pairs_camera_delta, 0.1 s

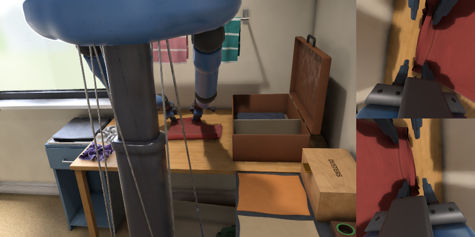R 101 -16 1875, -14 44 89, 0 -90 44, 36. L -20 -10 1887, 34 41 85, 0 90 -44, 36. Base. Camera 1516, -8 -92 -38

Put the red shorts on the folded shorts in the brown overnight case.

R: position x=+0 y=-4 z=-2 rotation rx=-0.1 ry=+0.0 rz=+0.1 | L: position x=+0 y=-6 z=-2 rotation rx=-0.2 ry=+0.0 rz=+0.0 | base forward=+0 left=+0 turn_left=+0.0
